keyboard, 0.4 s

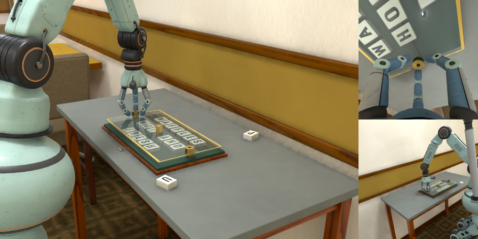R -152 447 1327, 0 100 0, -90 0 44, 37, tips 0 -26 146, 22 13 146, -23 13 147. Base. Camera 498, 0 34 94, 100 0 0

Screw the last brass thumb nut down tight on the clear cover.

> w1 q51 x9 thumb 0 6 0 index -3 -2 0 middle 5 -2 0
